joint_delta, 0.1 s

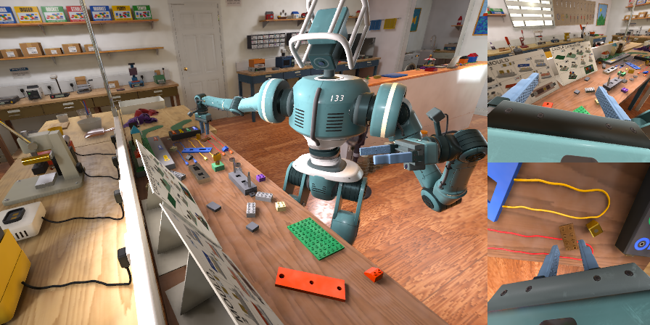R joints -58 56 98 34 -128 94 -84, -107 -798 56, 1 0 -100, -13 -99 0, 37. L joints 3 34 34 135 -70 79 -44, 348 220 302, 44 -89 -12, -88 -40 -27, 110. Torso joints 440. Base. Camera 983 290 583, -72 -53 -45, -57 82 -6

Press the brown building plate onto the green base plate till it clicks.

R502497497508499499504500 B500500500
